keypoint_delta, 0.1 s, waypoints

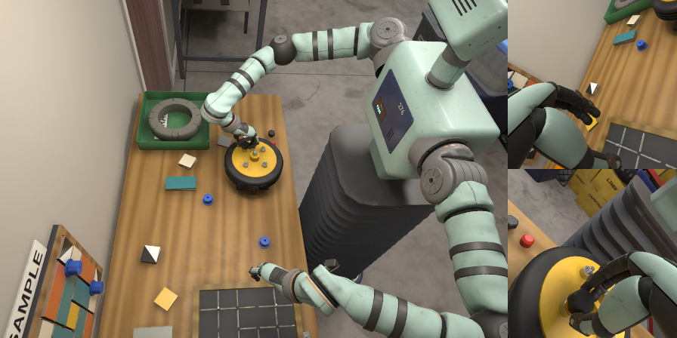R 50 891 703, 0 100 -1, 100 0 0, 24, tips 13 21 104, 20 58 106, 6 56 105. L 109 795 217, 0 100 0, 86 -1 -51, 47, tips 13 -9 105, 20 -69 106, 6 -69 105. Base. Camera 1898, 7 83 56, 100 -9 0

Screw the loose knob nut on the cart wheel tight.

R500500500503500503494501503t500500500i500500499m500496500 L500500502503499495497499501t500500500i500500500m500501500 B500501500
